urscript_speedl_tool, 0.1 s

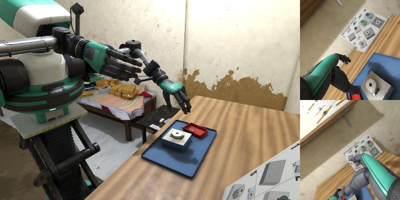R -57 103 540, 87 35 34, 34 6 -94, 96, tips 15 -12 123, 21 106 124, 4 106 125, -13 107 122, -28 104 102. L 108 337 678, 32 93 -19, -53 34 78, 88, tips 15 5 125, 24 -99 126, 7 -99 125, -10 -41 66, -22 -39 59. Base. Camera 502, -1 39 92, 100 3 0

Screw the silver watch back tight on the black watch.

speedl(in_tool([0.000, 0.000, 0.000, 0.00, 0.00, 0.00]), a=5) # right
rq_move(0) # right
set_thumb([0.000, 0.000, 0.000]) # right
set_index([0.000, 0.000, 0.000]) # right
set_middle([0.000, 0.000, 0.000]) # right
set_ring([0.000, 0.000, 0.000]) # right
set_little([0.000, 0.000, 0.000]) # right
speedl(in_tool([0.000, 0.000, 0.000, 0.00, 0.00, 0.00]), a=5) # left
rq_move(20) # left
set_thumb([0.000, 0.000, 0.000]) # left
set_index([0.000, 0.000, 0.000]) # left
set_middle([0.000, 0.000, 0.000]) # left
set_ring([0.000, 0.000, 0.000]) # left
set_little([0.000, 0.000, 0.000]) # left
set_base([0.000, 0.000, 0.00])
